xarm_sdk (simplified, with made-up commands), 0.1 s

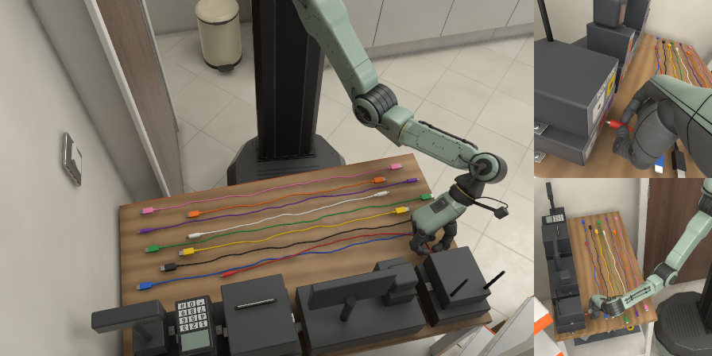R 716 270 23, 39 3 -92, 6 -100 0, 0, tips 22 43 129, 24 67 131, 8 54 76, -14 52 67. Base. Camera 1149 -178 1108, -55 4 -84, 9 100 -2
arm.set_servo_cartesian([715.9, 270.0, 23.4, -179.8, -23.1, 3.5])
arm.set_gripper_position(0)
arm.move_thumb(22.0, 43.2, 128.6)
arm.move_index(24.4, 67.5, 131.3)
arm.move_middle(8.2, 53.8, 75.8)
arm.move_ring(-13.6, 52.4, 66.8)
base.move(0.0, 0.0, 0.0)

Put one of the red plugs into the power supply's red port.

arm.set_servo_cartesian([719.1, 270.7, 23.3, -179.8, -23.1, 3.5])
arm.move_thumb(22.9, 49.2, 125.7)
arm.move_index(25.5, 61.5, 128.2)
arm.move_middle(8.2, 53.8, 75.7)
arm.move_ring(-13.6, 52.4, 66.7)
base.move(-0.1, 0.0, 0.0)
